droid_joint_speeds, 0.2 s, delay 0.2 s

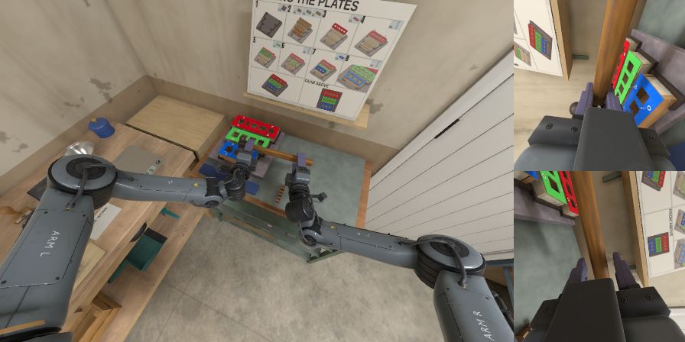R joints 64 29 -110 97 65 -60 -37, 634 -93 178, 99 1 -13, 13 -10 99, 50. L joints 86 28 -128 96 37 -62 -6, 676 98 191, 99 -8 -14, -14 9 -99, 24. Torso joints 390. Base. Head 8 58. Camera 228 10 728, 53 7 -85, 14 -99 0

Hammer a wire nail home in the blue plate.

[0.00, 0.00, 0.04, 0.00, -0.07, -0.04, 0.02, 0.47, 0.00, 0.00, 0.00, 0.00, 0.00, 0.00, 0.00, 1.00, 0.000, 0.000, 0.000, 0.00, 0.00, 0.00]
